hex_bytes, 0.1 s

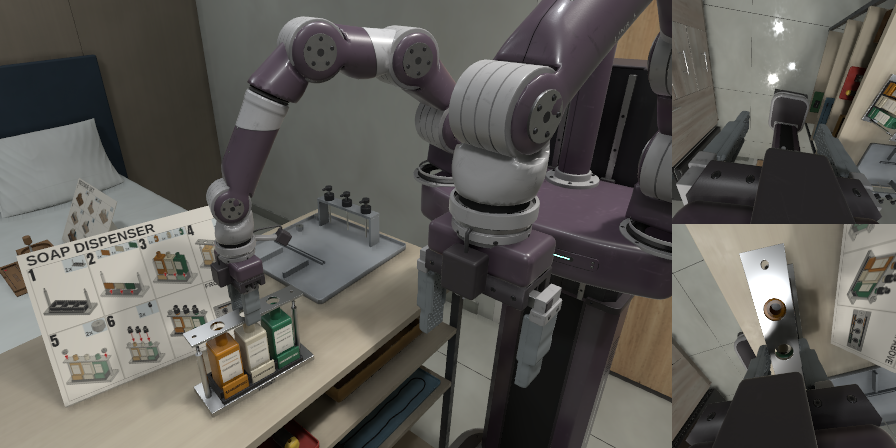R -190 528 696, 0 100 0, -62 0 79, 42. L 123 309 347, 0 100 0, -69 0 73, 94. Base. Camera 692, -2 45 89, 100 4 0

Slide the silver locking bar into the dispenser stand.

80680082F800800800A97800800800800800800000800800800
